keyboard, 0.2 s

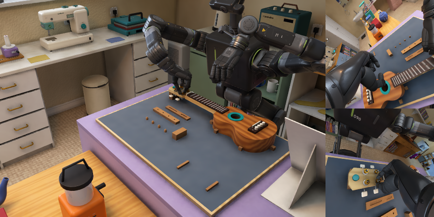R 84 601 1172, 5 100 1, 99 -5 13, 2, tips 9 33 124, 17 56 126, 7 45 63, -10 43 56, -22 42 51. L 215 483 1008, -1 100 0, 77 0 64, 10, tips 17 -29 106, 17 -65 108, 6 -43 74, -10 -40 66, -21 -39 59. Base. Camera 686, 0 51 86, 100 1 0

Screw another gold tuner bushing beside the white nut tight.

R> a1 r3 q1 x1 index 0 1 1
